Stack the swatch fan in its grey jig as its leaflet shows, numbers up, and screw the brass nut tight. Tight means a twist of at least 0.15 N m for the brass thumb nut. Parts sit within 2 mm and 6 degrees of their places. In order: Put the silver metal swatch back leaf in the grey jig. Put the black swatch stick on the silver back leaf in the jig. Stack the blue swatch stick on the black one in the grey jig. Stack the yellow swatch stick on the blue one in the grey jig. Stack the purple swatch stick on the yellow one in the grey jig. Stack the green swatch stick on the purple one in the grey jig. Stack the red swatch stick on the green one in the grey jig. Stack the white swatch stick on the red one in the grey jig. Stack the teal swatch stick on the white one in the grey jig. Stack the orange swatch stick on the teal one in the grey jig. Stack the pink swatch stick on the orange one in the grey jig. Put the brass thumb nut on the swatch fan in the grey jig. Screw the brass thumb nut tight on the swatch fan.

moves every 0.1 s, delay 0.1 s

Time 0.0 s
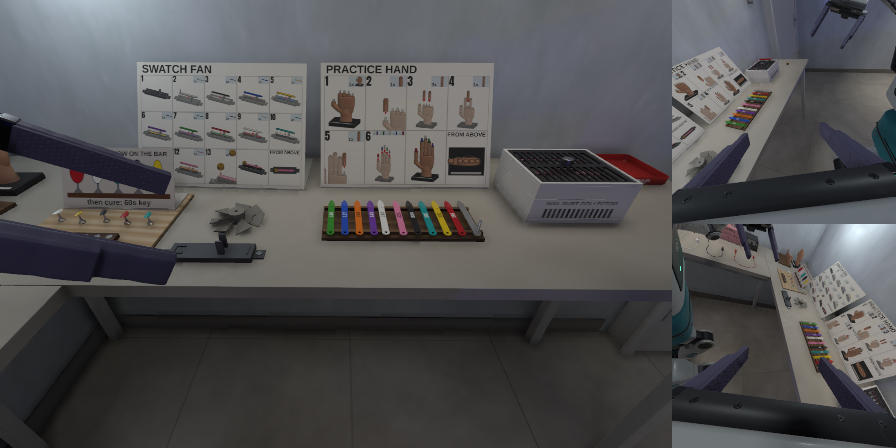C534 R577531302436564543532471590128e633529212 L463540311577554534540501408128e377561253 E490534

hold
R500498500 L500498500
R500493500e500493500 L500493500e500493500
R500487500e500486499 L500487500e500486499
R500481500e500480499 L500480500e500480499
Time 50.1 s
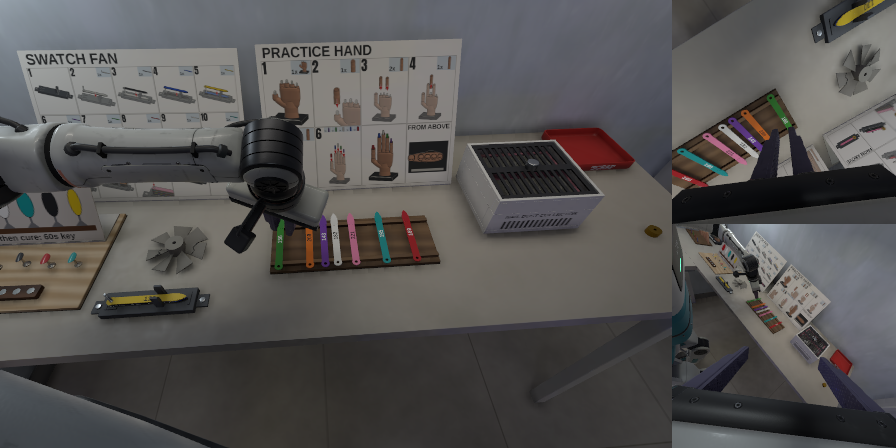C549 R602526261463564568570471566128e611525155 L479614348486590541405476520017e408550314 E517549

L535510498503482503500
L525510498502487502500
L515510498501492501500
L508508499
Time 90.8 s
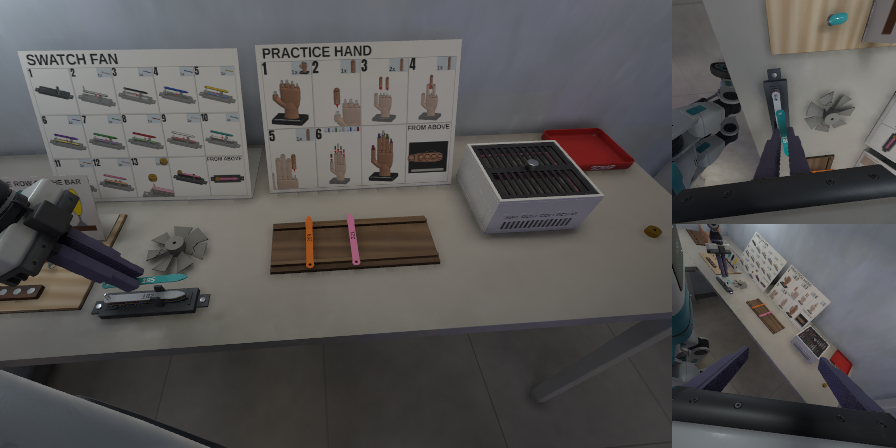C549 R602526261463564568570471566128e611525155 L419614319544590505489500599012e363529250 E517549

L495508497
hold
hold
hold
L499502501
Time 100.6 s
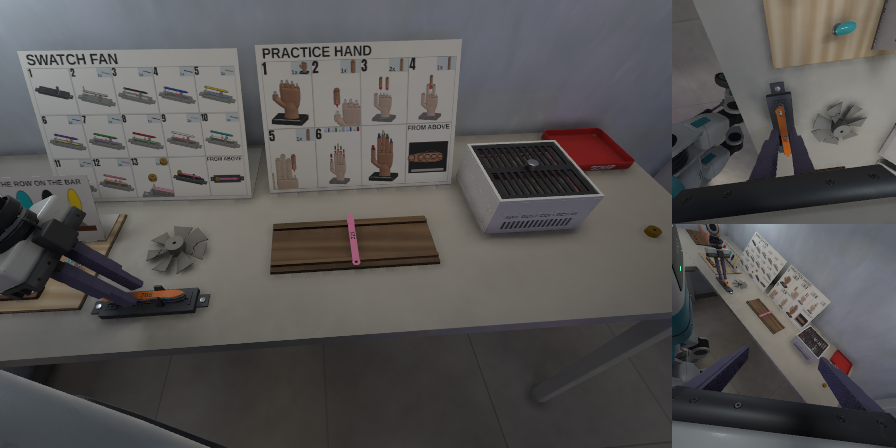C549 R602526261463564568570471566128e611525155 L417620318540591503492500600019e364529252 E517549

L500493500
L501489501
L504488503500498500500
L510489506500495500500
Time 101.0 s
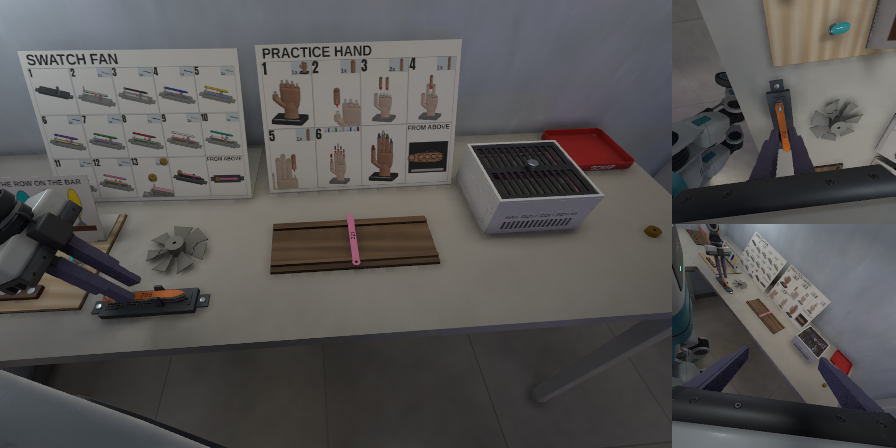C549 R602526261463564568570471566128e611525155 L418617318540591503492500600019e363529251 E517549

L519490512500490500500
L529491517500485499500
L539492522500480499500
L547492525501476500500
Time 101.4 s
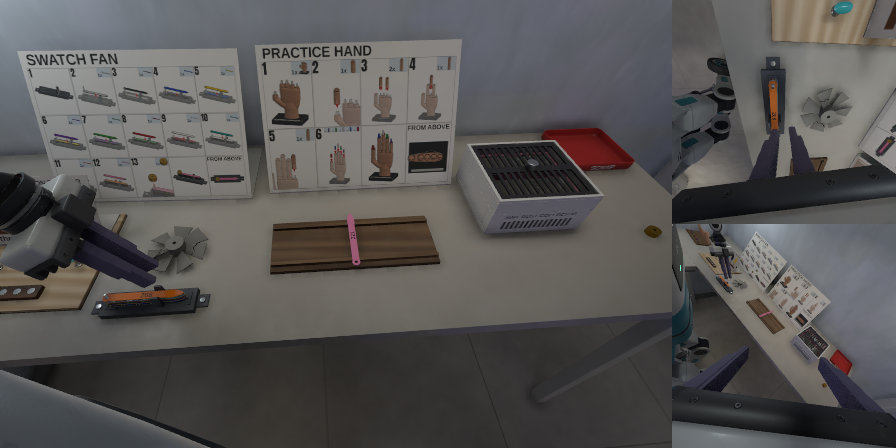C549 R602526261463564568570471566128e611525155 L427613324539591511474500597019e364530254 E517549

L553494526501474500500
L555496526500472499500
L556497525500471499500
L557498523501471499500
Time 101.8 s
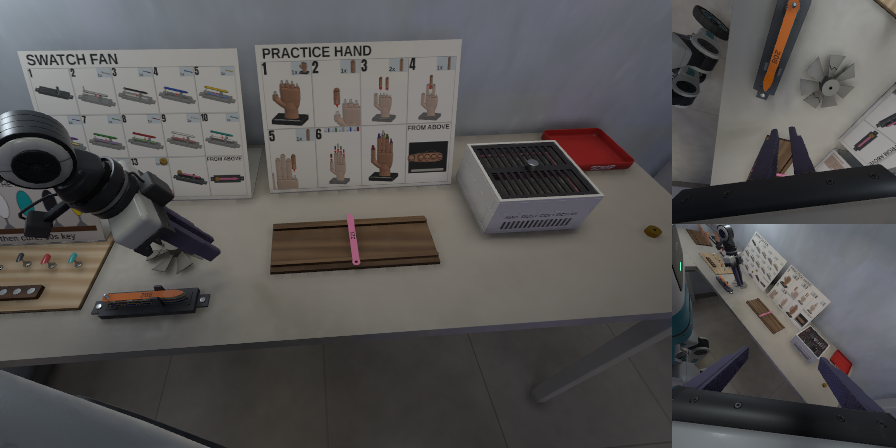C549 R602526261463564568570471566128e611525155 L451611335532591525439500579019e368537271 E517549

L559500521501470499500e546525566
L561502519500468499500e559523567
L563504518501468499500
L563507514501469499500
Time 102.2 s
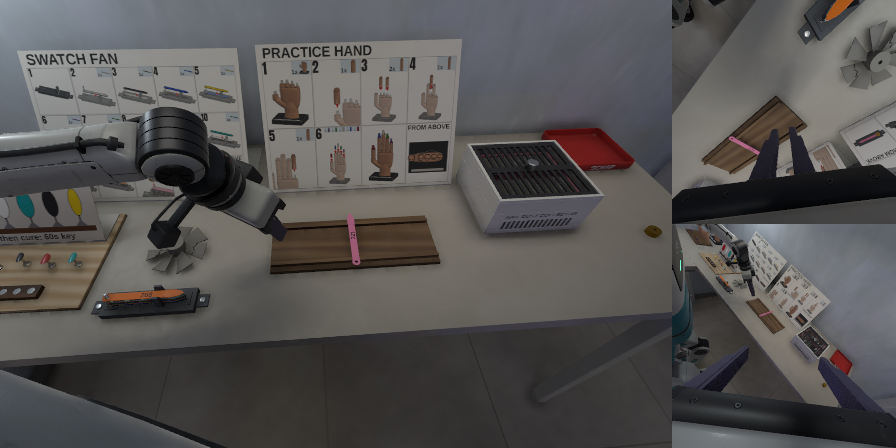C549 R602526261463564568570471566128e611525155 L477611344518591537410500544019e387548299 E517549

L559509510501472499500
L553511506500475500500
L542514504500480500500e561511514
L532515502501485499500
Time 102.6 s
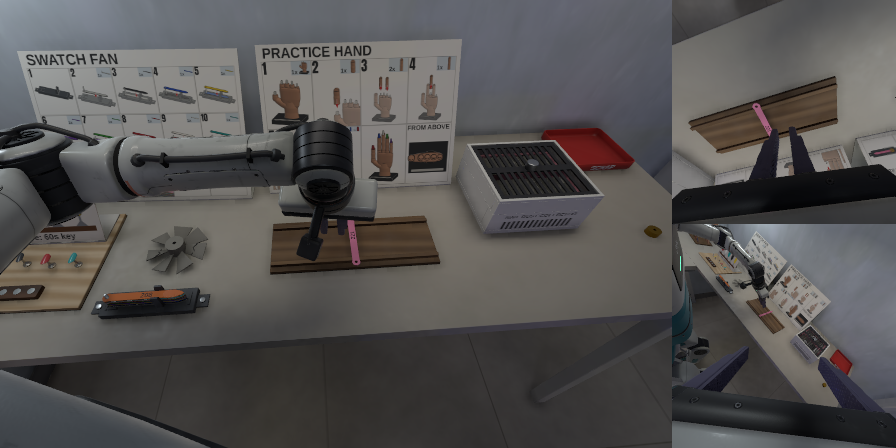C549 R602526261463564568570471566128e611525155 L501615348501591542400499505019e421557317 E517549

L520514501501491499500
L510513500500496499500
L503508500
L501503500
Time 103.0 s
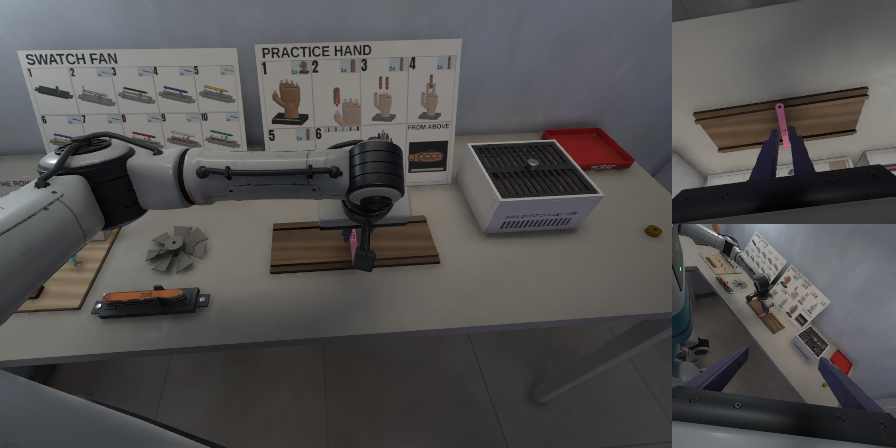C549 R602526261463564568570471566128e611525155 L508621349497591542400500493019e435560318 E517549

hold
L500500500500500500500
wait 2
L500504500
L499508500
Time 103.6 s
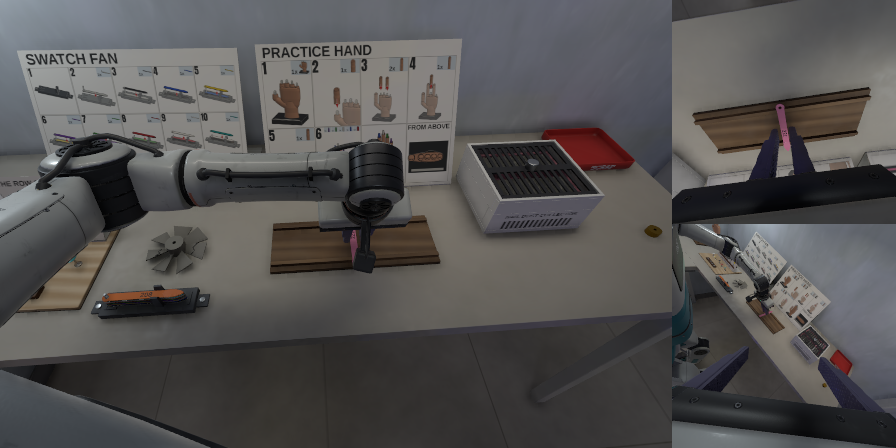C549 R602526261463564568570471566128e611525155 L509621349497591542400500493019e435561318 E517549

L499508500
L500506500
L500504499
L500502499500500500490
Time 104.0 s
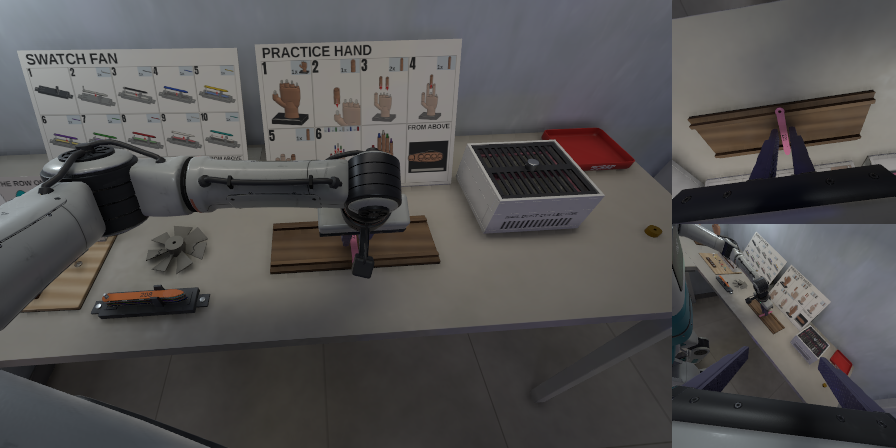C549 R602526261463564568570471566128e611525155 L508624349497591542400500493019e435562317 E517549

L500501500
hold
hold
hold
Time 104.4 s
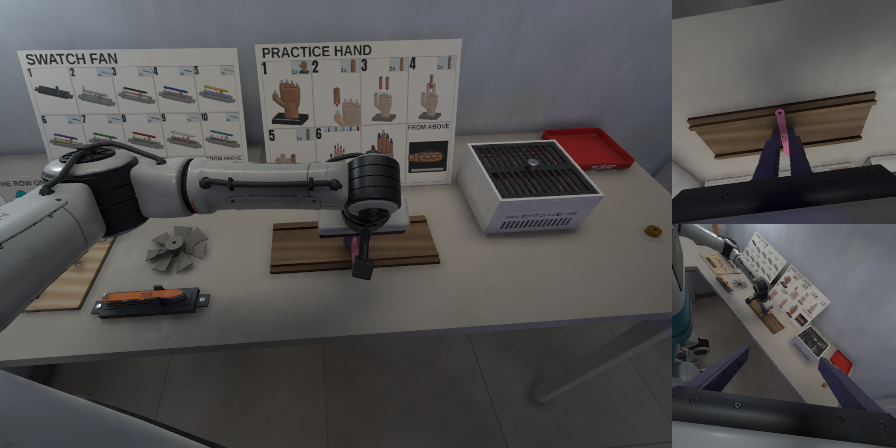C549 R602526261463564568570471566128e611525155 L508625349497591542400500493012e435563317 E517549

hold
L500499500
L500496500
L499492500
L497490500500501500500
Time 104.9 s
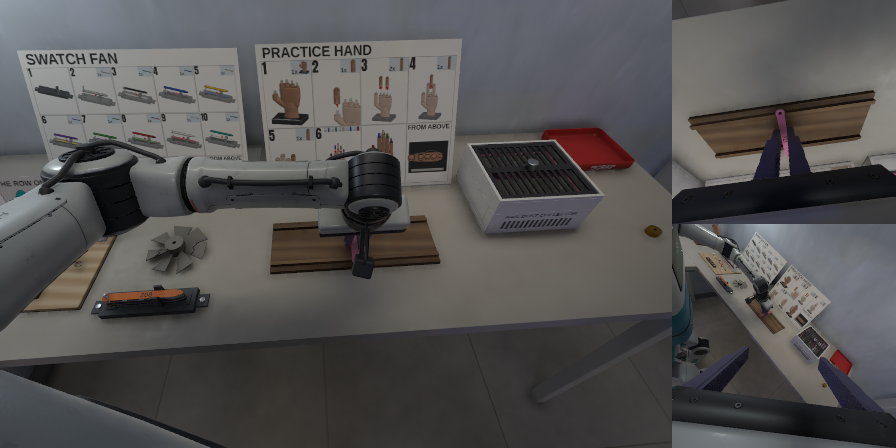C549 R602526261463564568570471566128e611525155 L508623349497591542400500493012e435562317 E517549

L494489500500503500500
L484487499500507500500
L474485498500512500500
L463485496500517500500e446484492
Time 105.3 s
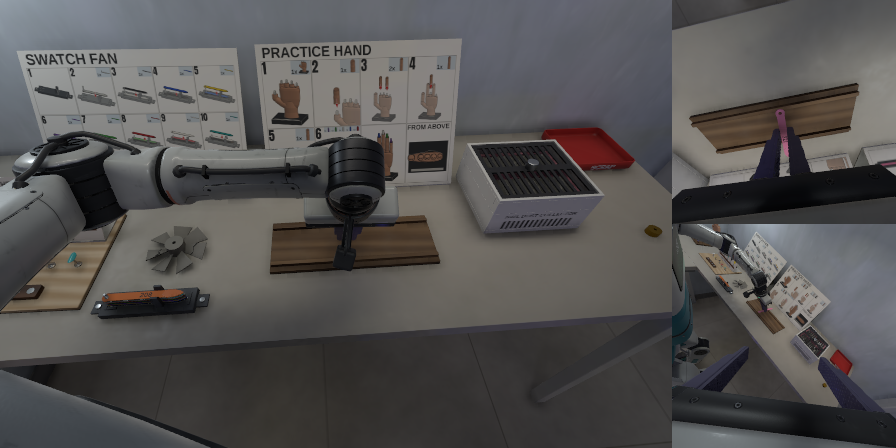C549 R602526261463564568570471566128e611525155 L503618349500590543400500501012e430560317 E517549

L453487494500522500500
L445489490499526500500
L440490487499529501500
L437492484500531501500
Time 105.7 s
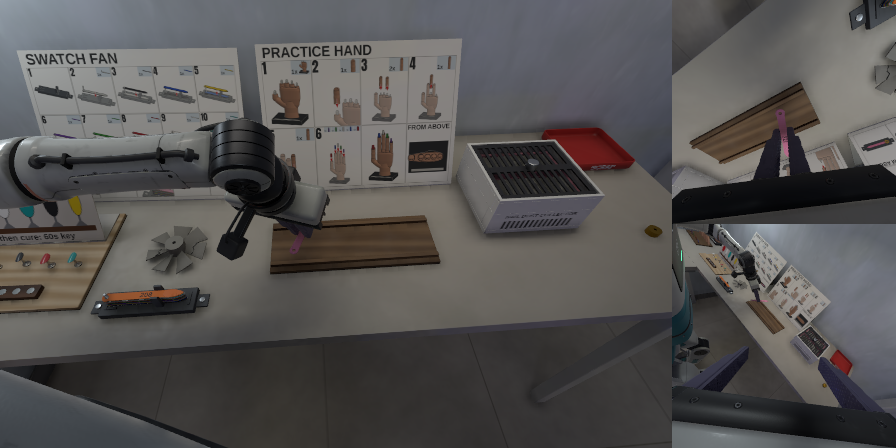C549 R602526261463563568570471566128e611525155 L482612345515590540406500535012e402553309 E517549

L437494482500531500500
L440495481499529500500
L444497480499528501500
L446499479500528501500
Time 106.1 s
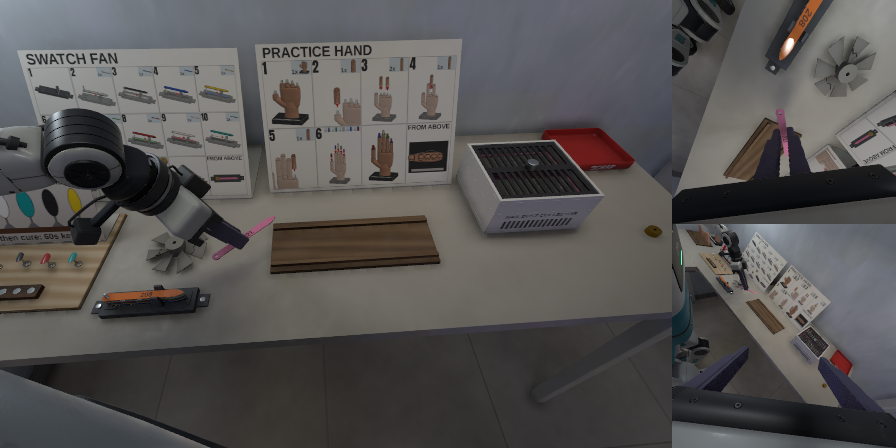C549 R602526261463563568570471566128e611525155 L456610337531590529431500573012e373541282 E517549

L446501477500527500500
L447503474500527500500
L450504474500527500500e493488462
L456507475500524501500
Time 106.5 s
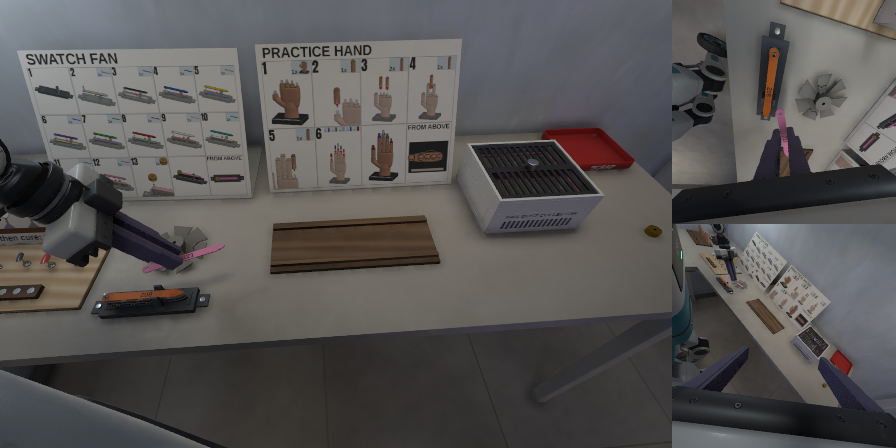C549 R602526261463563568570471566128e611525155 L432610327540590515465500594012e364531259 E517549

L465510479500519501500
L474512484499514501500
L484512490499509500500
L493509495500504500500
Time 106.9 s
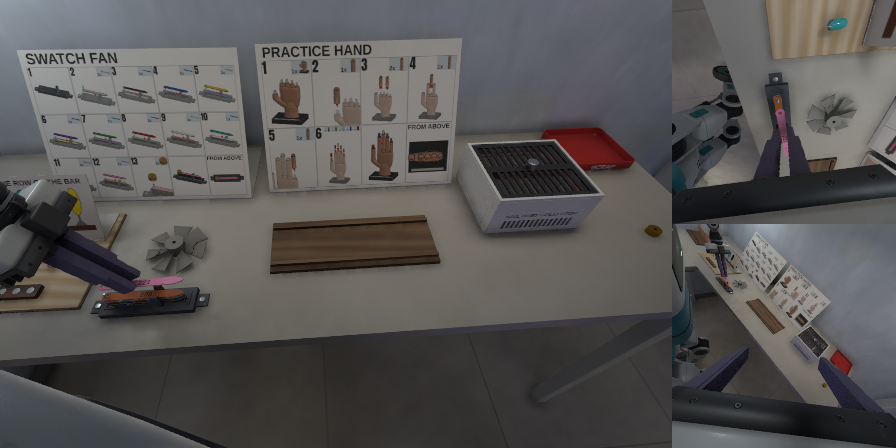C549 R602526261463564568570471566128e611525155 L418614319543590504490500600012e363528250 E517549

L498505498500501501500
hold
hold
hold
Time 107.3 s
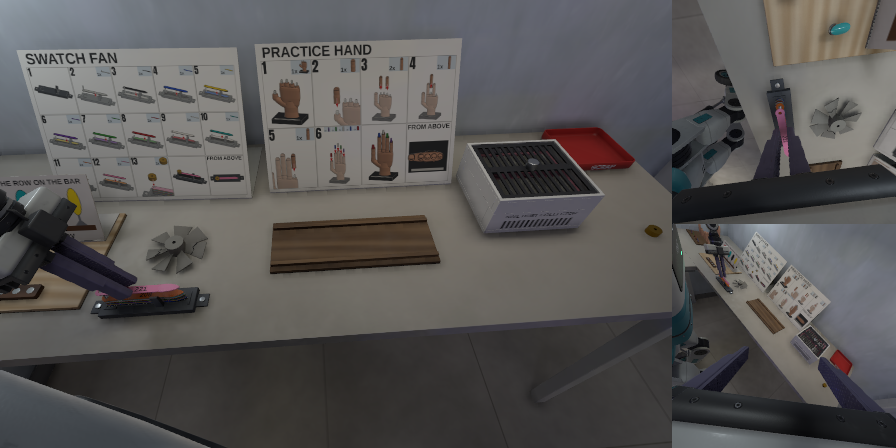C549 R602526261463564568570471566128e611525155 L417616318542591503492500600012e363528250 E517549

L500502500
L500505500
L500505501
L500504500
L500505500
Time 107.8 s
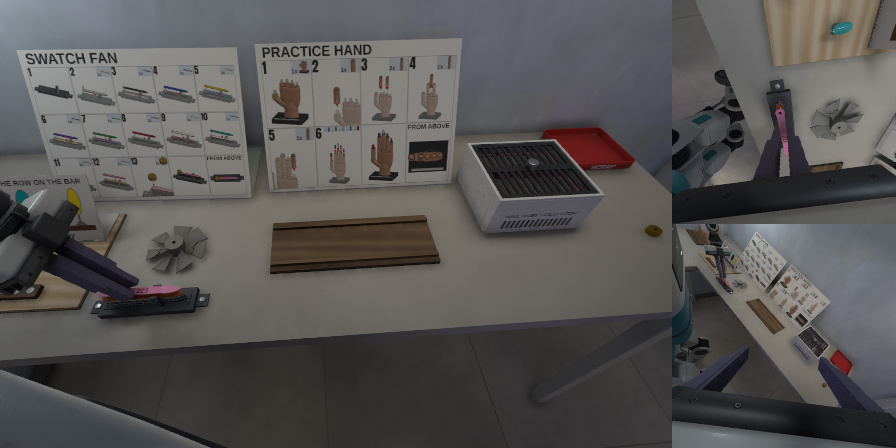C549 R602526261463564568570471566128e611525155 L417617318542591503492500600012e363529251 E517549

L500506500
hold
hold
L500500500
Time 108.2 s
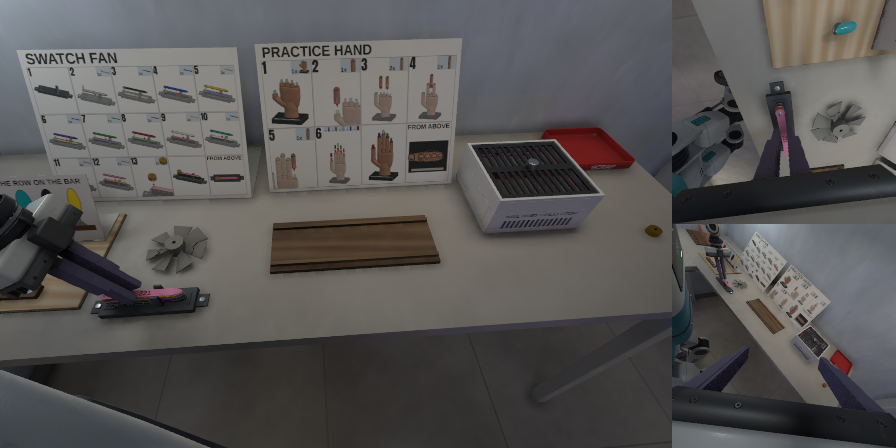C549 R602526261463564568570471566128e611525155 L417619318542591503492500600012e364529251 E517549

hold
L500500500500500500508
hold
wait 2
L500499500
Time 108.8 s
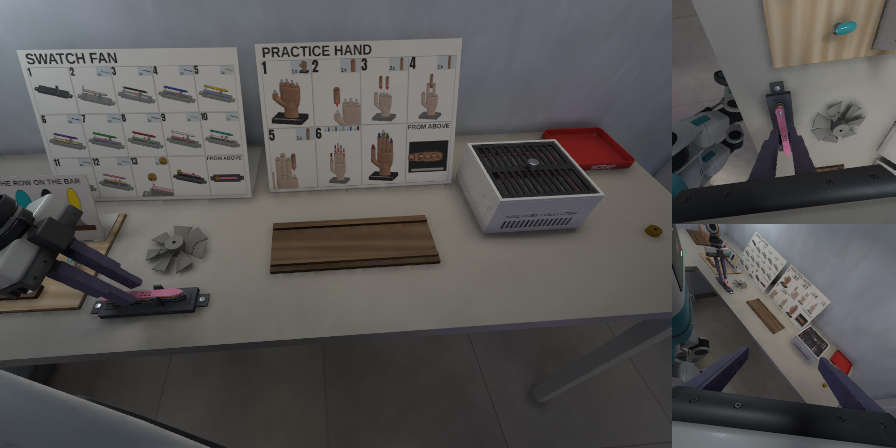C549 R602526261463564568570471566128e611525155 L417619318542591503492500600020e364529252 E517549

L500494500
L500489500500500500517
L501487501
L502486503500498500500
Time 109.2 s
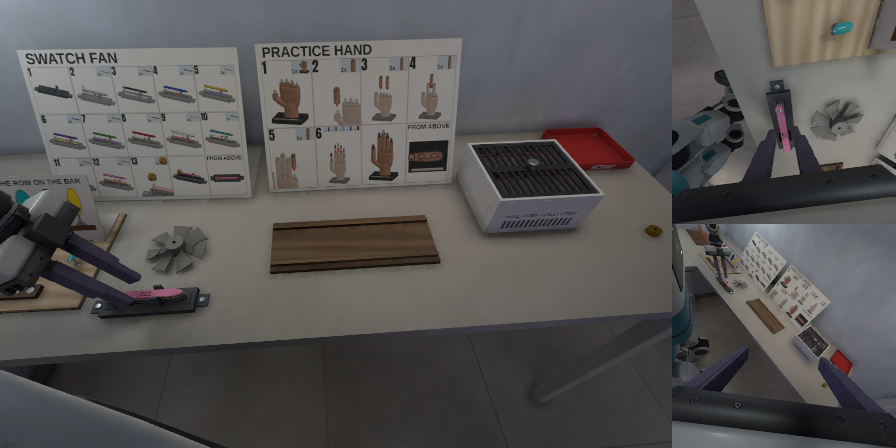C549 R602526261463564568570471566128e611525155 L417617318542591503492500600038e363528251 E517549

L507482507500494500500
L514477512500489500500
L522472519500483500500
L530470525500477499500
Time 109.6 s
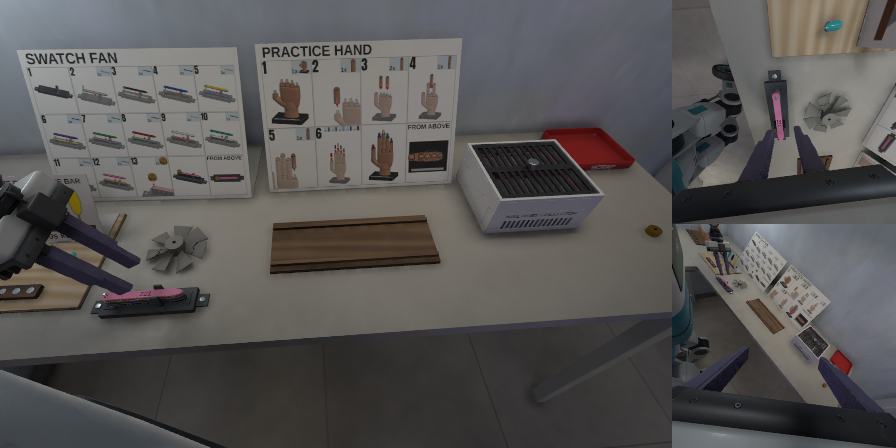C549 R602526261463564568570471566128e611525155 L420609321541591507483500599037e364528250 E517549

L537471529500472499500
L541472530500469500500
L544473528500468500500
L544475525500468499500
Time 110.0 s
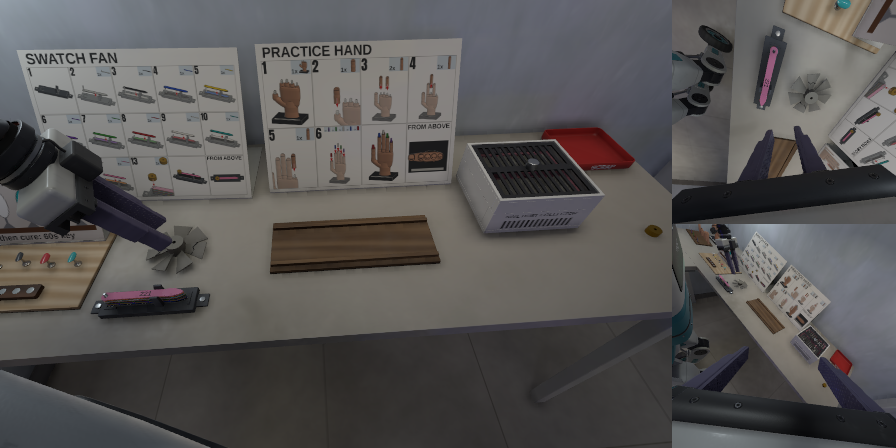C549 R602526261463564568570471566128e611525155 L436596333535591523446500584037e365531259 E517549

L543478521500469499500e521518559
L540481517500471499500e530515560
L535484513500475499500e532509553
L528488509500480500500e532505544
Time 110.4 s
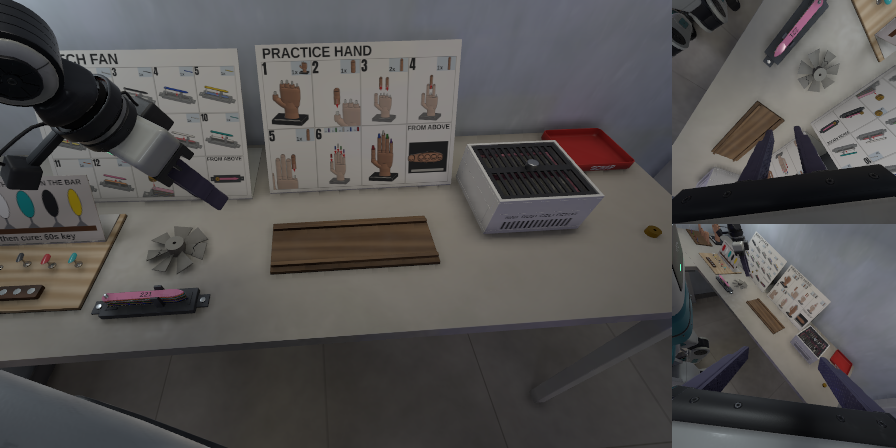C549 R602526261463564568570471566128e611525155 L454587342522591536415500552037e374539284 E517549

L520492506500486500500
L514495504500491499500
L507497502500495499500
hold
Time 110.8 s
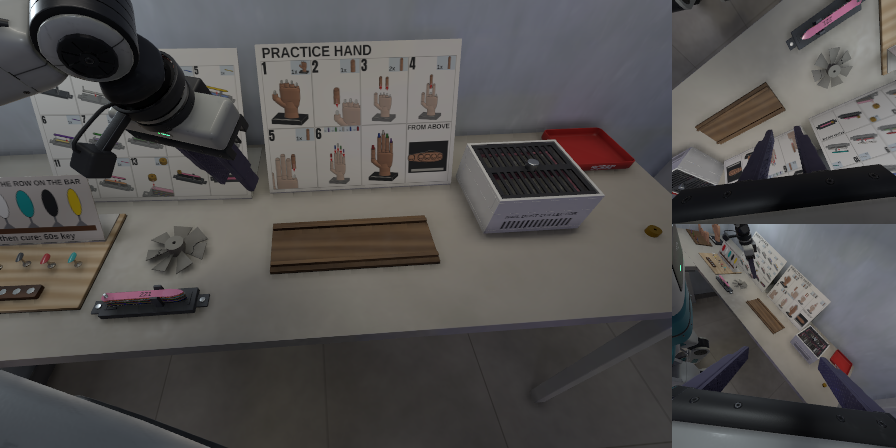C549 R602526261463564568570471566128e611525155 L464582345513591540405500531037e385540298 E517549

hold
hold
B501500497
B502500491
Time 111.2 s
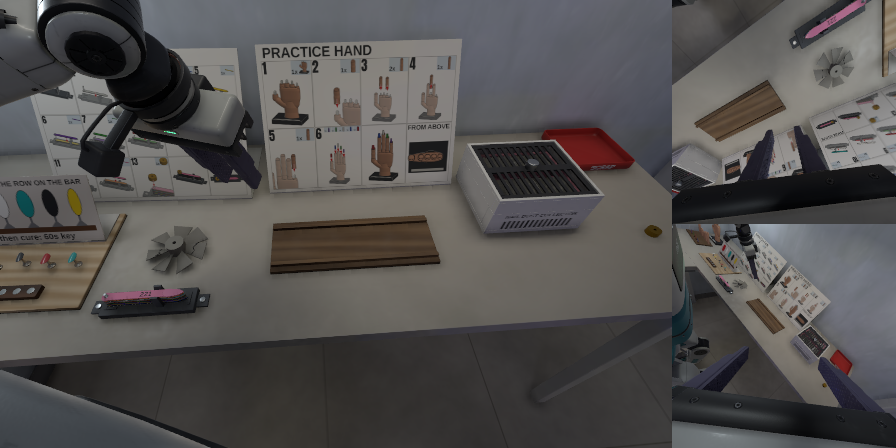C549 R602526261463564568570471566128e611525155 L464582345513591540405500530037e385540299 E517549

B504500483
B505500475
L501500500 B507500467
B509500460
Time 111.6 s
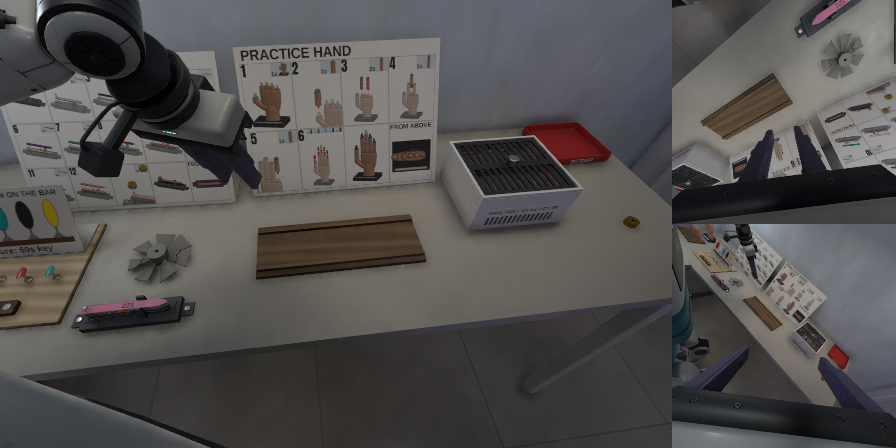C549 R602526261463564568570471566128e612525156 L464582345513591540405501530037e384540297 E517549

R501500499 L501500500 B511499454
B512499448
L501500500 B513499442
L501500500 B514499436
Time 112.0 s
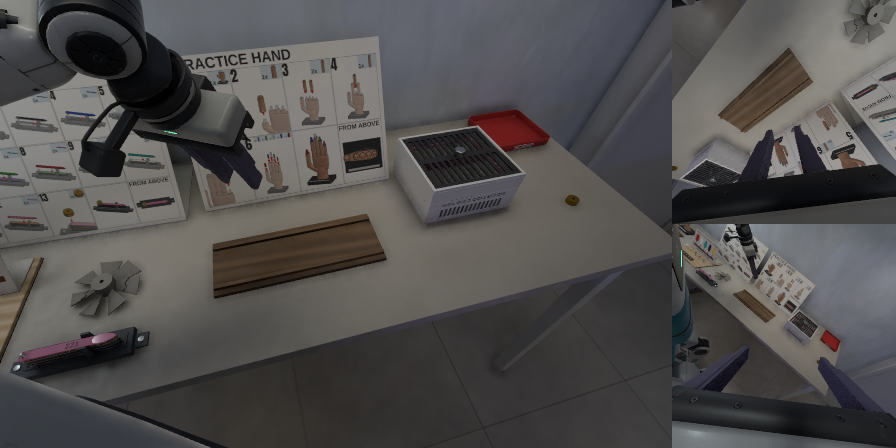C549 R602526261463564568570471566128e612525157 L465582345513591540405500530037e384540296 E517549

B515499431
B516499427
B517499424
B517499421
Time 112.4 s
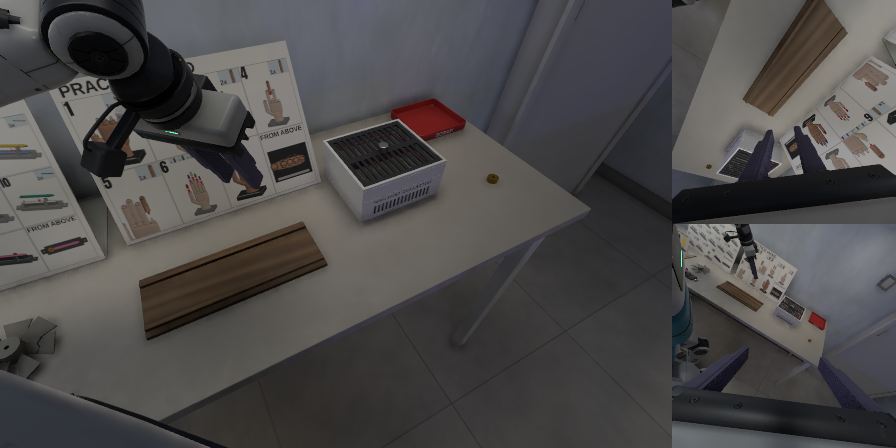C549 R602526261463563568570471565128e612525158 L465582345513591540405500530037e383540295 E517549

B517499419
R500500499 B518499418
B519498417
B519498417
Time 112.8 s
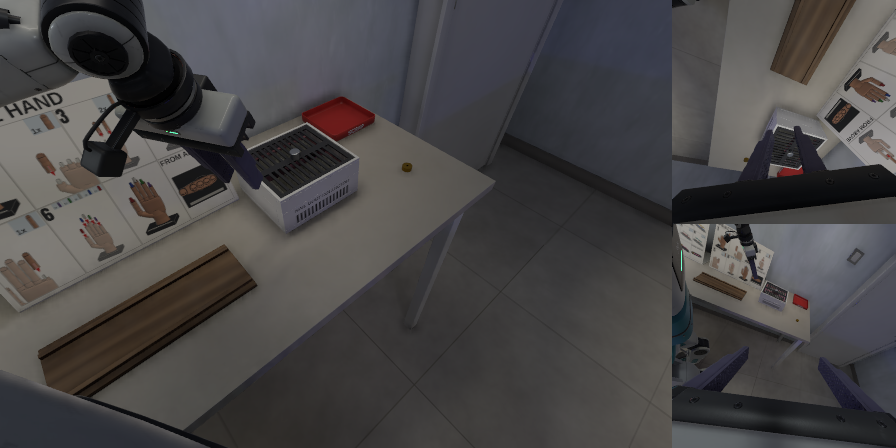C549 R602526261463563568570471565128e612525158 L465582345513591540405500530037e383540295 E517549

L501500500 B518499418
B517499420
B517499422
B517499425
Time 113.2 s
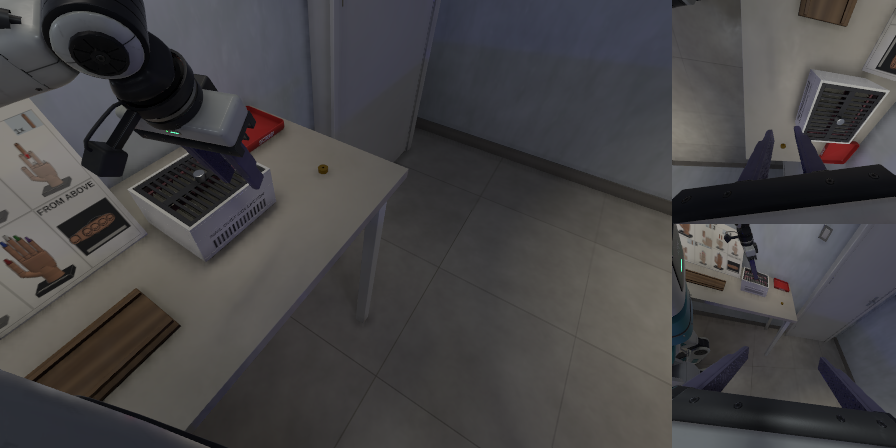C549 R602526261463563568570471565128e612525157 L465582345513591540405500530037e383540295 E517549

B516499429
B515499434
R500500500 B513499439
B512499444
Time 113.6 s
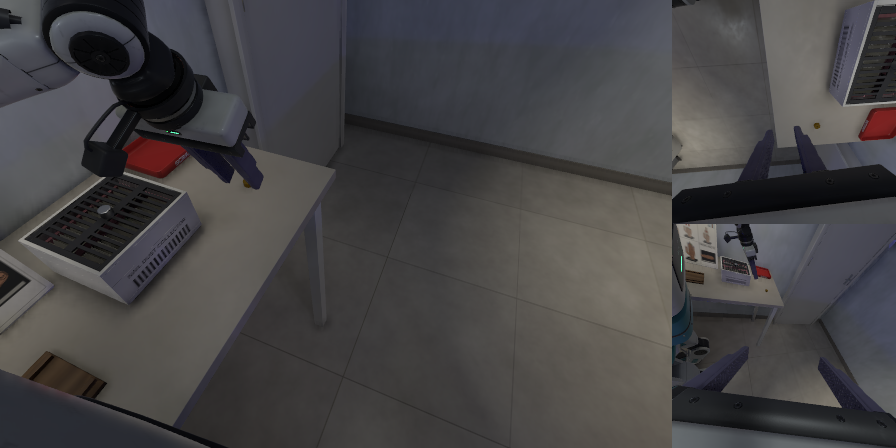C549 R602526261463563568570471565128e612525157 L465582345513591540405500530037e384540296 E517549

L499500500 B511499450
B510500456
B508500463
R499500500 B507500471
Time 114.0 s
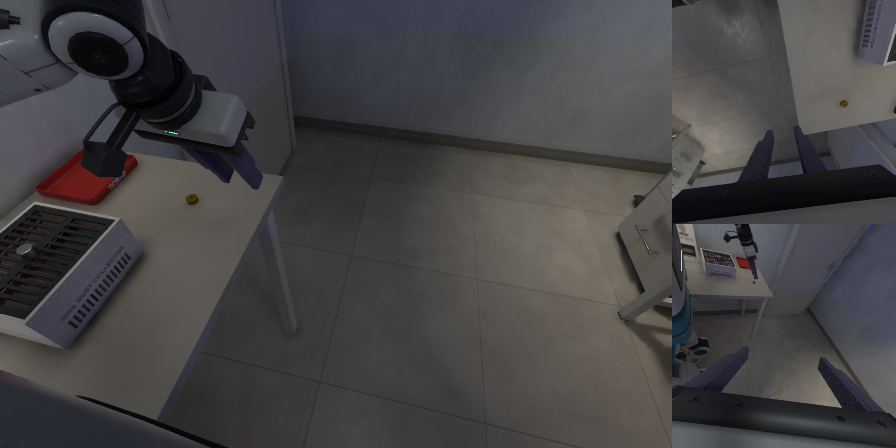C549 R602526261463563568570471565128e611525156 L465582345513591540405500530037e384540297 E517549

B505500479
R500500501 L499500500 B503500486
R499500501 B501500493
hold
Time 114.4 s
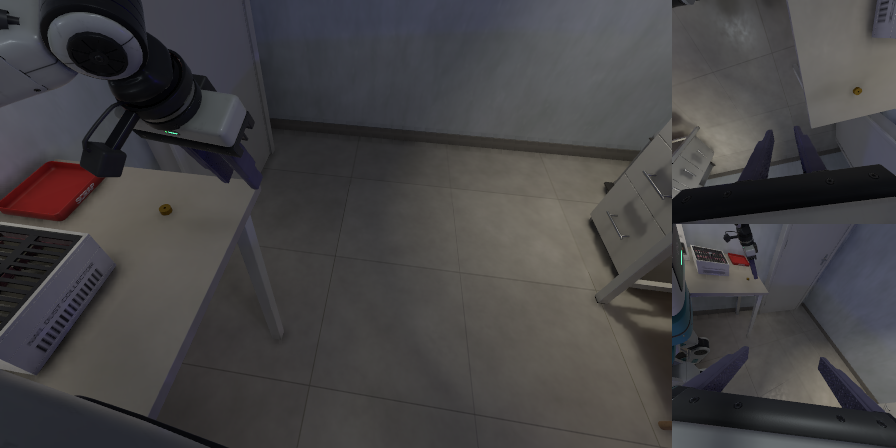C549 R602526261463564568570471566128e611525155 L464582345513591540405500530037e385540299 E517549

hold
hold
hold
L495501503499497500500
L488503506497494499500
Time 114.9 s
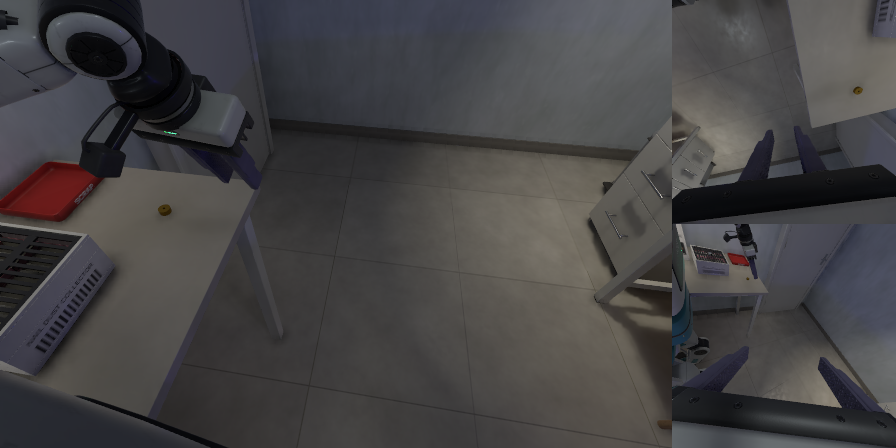C549 R602526261463564568570471566128e611525155 L464582345513591540405500530037e386540299 E517549

L479506510495489499500
L470508515494485499500
L461512520492480498500
L453516523490476498500
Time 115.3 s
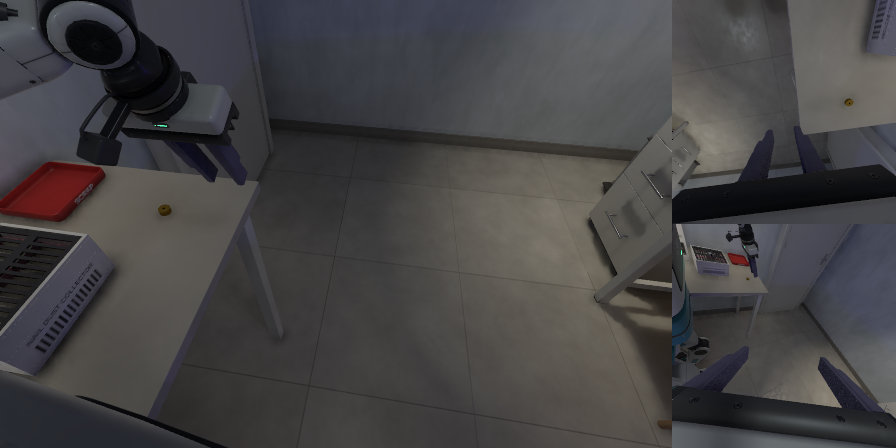C549 R602526261463564568570471566128e611525155 L456585350508593536401503515037e383541297 E517549

L446521526488472497500
L442525528487470497500
L442529527487470498500
L445533526488471498500e507503508
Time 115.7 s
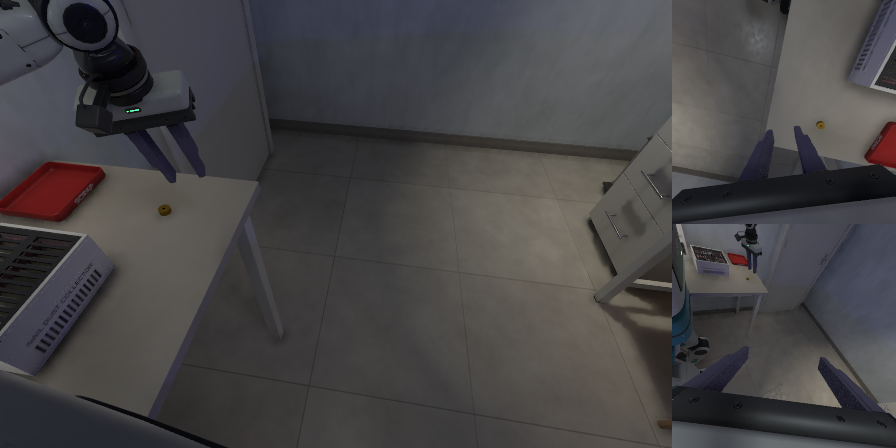C549 R602526261463564568570471566128e611525155 L433593361501598520404507473037e381542294 E517549

L452536522490475498500e508505508
L461536518492479499500
L473536513495485500500
L484532509497491500500
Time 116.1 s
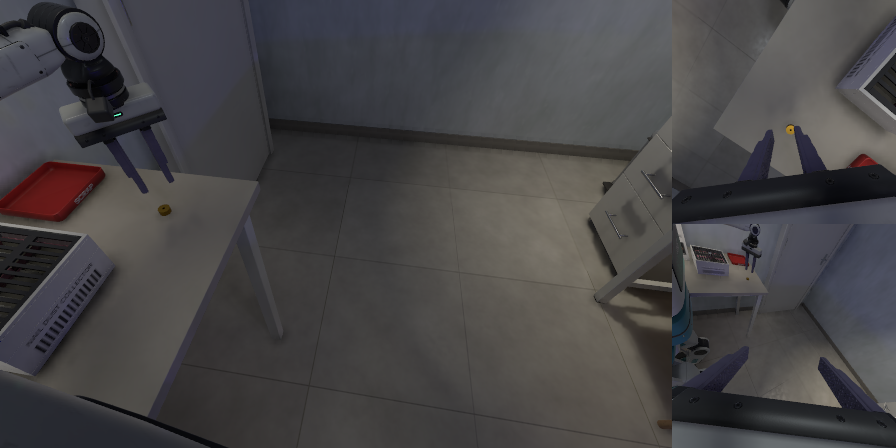C549 R602526261463564568570471566128e611525155 L412608370500600503421502438037e385545298 E517549

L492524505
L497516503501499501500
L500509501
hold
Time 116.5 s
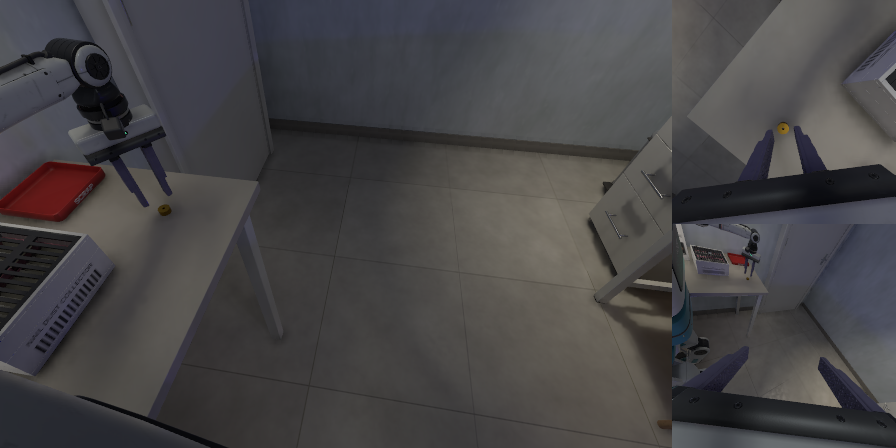C549 R602526261463564568570471566128e611525155 L407620373500600500427500432037e388548300 E517549

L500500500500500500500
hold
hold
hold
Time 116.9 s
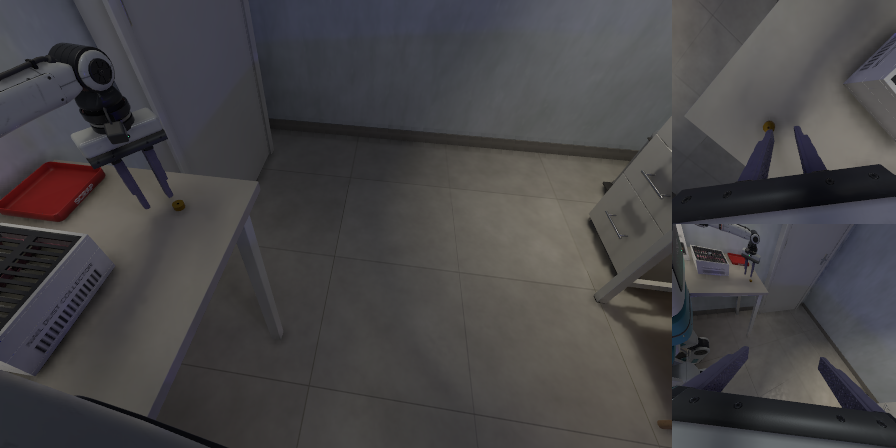C549 R602526261463564568570471566128e611525155 L407620373500600500427500431037e388549300 E517549

hold
L504500502
L510500505
L517500510500499500500
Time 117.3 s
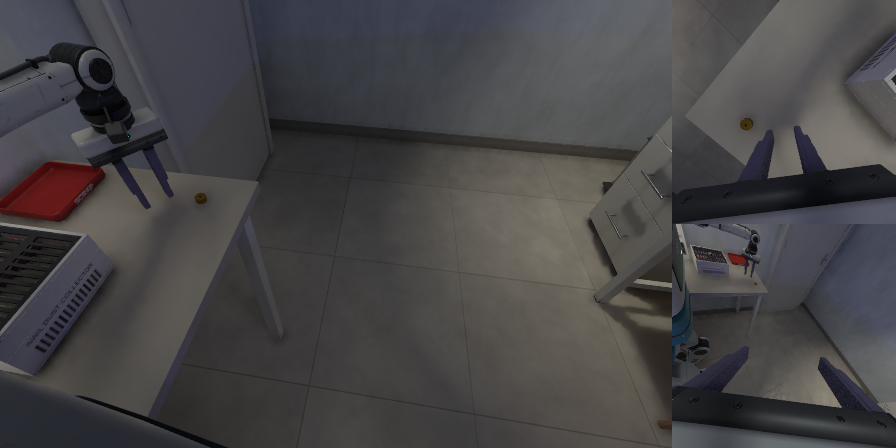C549 R602526261463564568570471566128e611525155 L408620373500600500427500432037e389549301 E517549

L521500512
L519499510500499500500
L513500507
hold
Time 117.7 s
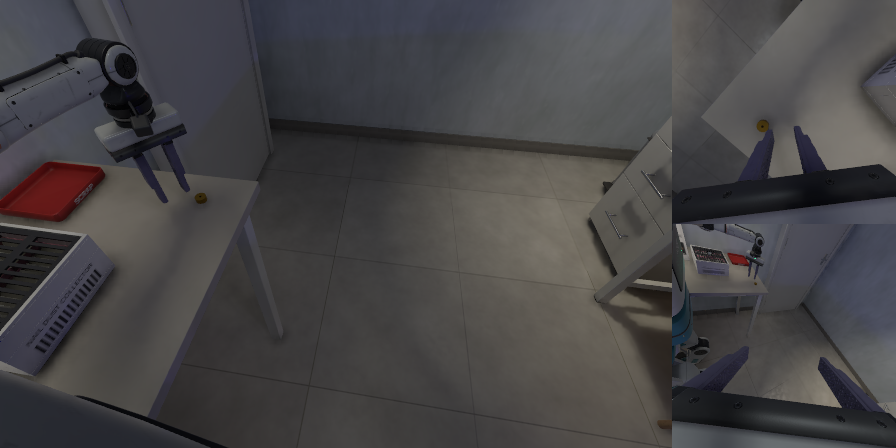C549 R602526261463564568570471566128e611525155 L416620378500600500428500431037e395550305 E517549

L502500501
hold
hold
hold
L502500502500499500500
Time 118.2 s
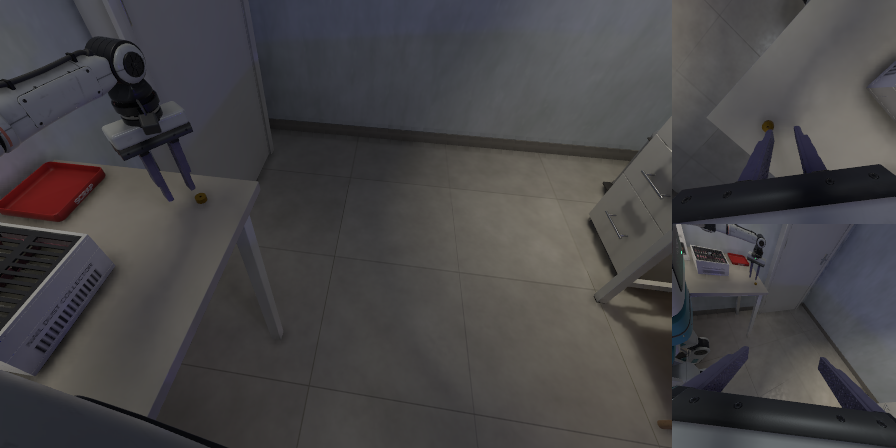C549 R602526261463564568570471566128e611525155 L417620379500600500428500431037e396550306 E517549

L507500504500498500500
L513500507500498500500
L516500509500498500500
L514500508500498500500
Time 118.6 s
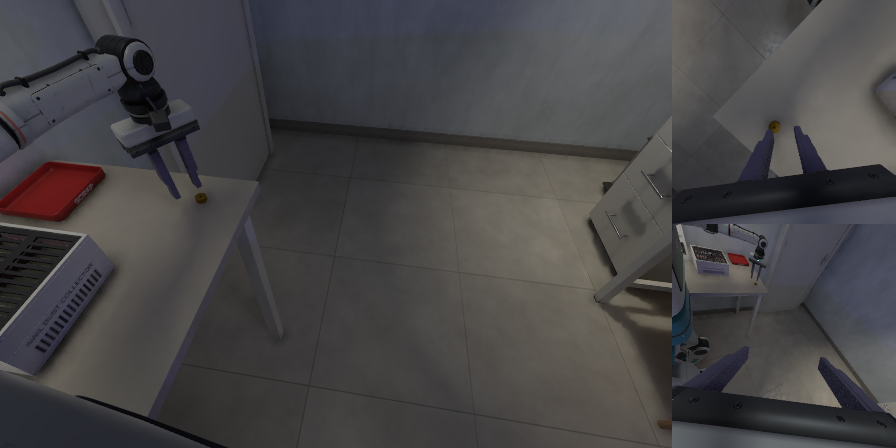C549 R602526261463564568570471566128e611525155 L421620381500600500430500429037e399550308 E517549

L510500505500498500500
hold
hold
L500500500
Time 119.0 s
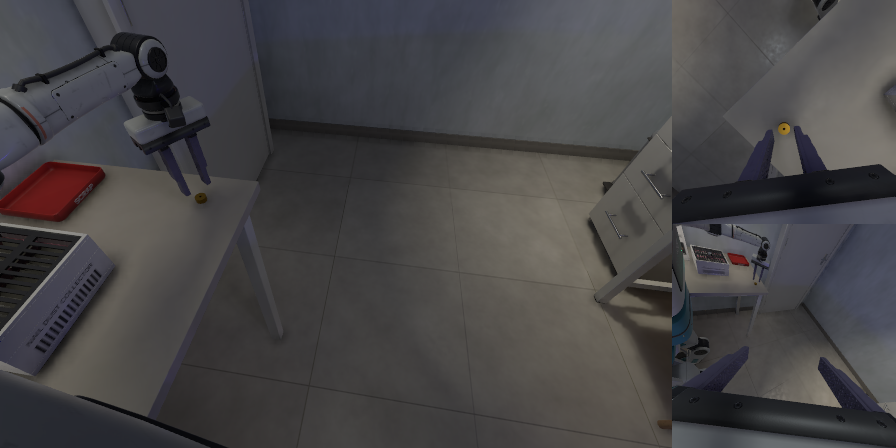C549 R602526261463564568570471566128e611525155 L425620383500600500432500427037e403550311 E517549

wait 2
L500509500
L500517500
L500518500
L500515501
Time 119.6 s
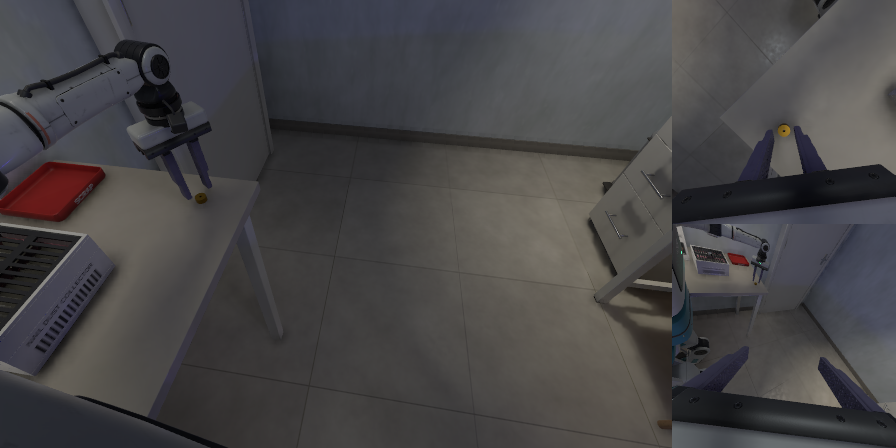C549 R602526261463564568570471566128e611525155 L425624383500600500431500427037e403552311 E517549

L500511500
L500507500501500500481
hold
hold
